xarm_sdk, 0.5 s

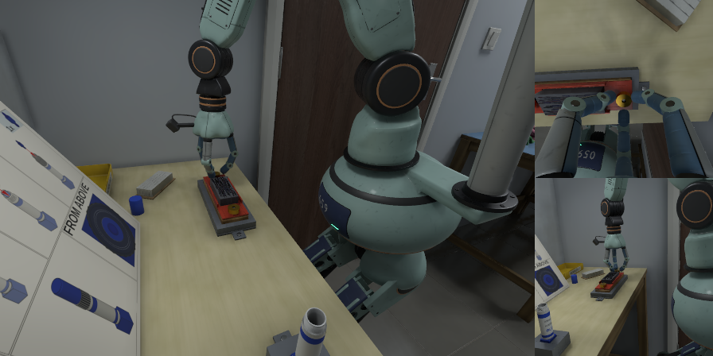R 311 -123 58, 0 1 -100, -43 -90 -1, 26, tips 0 -22 147, 18 10 146, -18 10 147. Base. Camera 360 469 337, -27 -85 -45, -96 27 7
arm.set_servo_cartesian([310.6, -123.0, 57.7, -179.5, 0.2, -25.3])
arm.set_gripper_position(158)
arm.move_thumb(0.0, -21.6, 146.9)
arm.move_index(18.3, 10.4, 146.5)
arm.move_middle(-18.2, 10.4, 146.5)
base.move(0.0, 0.0, 0.0)

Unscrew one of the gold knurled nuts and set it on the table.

arm.set_servo_cartesian([310.7, -123.4, 49.7, -179.9, 0.2, -78.7])
arm.set_gripper_position(159)
arm.move_thumb(0.0, -20.9, 146.8)
arm.move_index(17.6, 10.5, 146.4)
arm.move_middle(-18.2, 10.5, 146.5)
